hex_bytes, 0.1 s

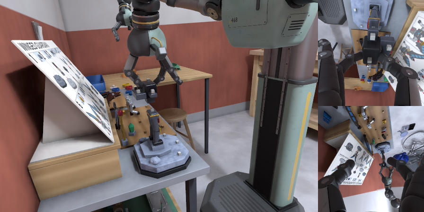R -157 -1 984, 3 81 -59, 100 -1 3, 65, tips 0 -43 145, 23 101 131, 0 40 147, -23 101 131. L -40 118 516, -8 94 32, -95 3 -32, 27, tips 0 23 144, 23 -84 143, 0 -22 146, -23 -84 143. Base. Camera 345, -3 34 94, 100 8 0

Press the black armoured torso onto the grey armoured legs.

8008008008008008007CD8008008008008008008008008008008008008557FA7E2800800800E7D800800800800800800800800800800800800800800800
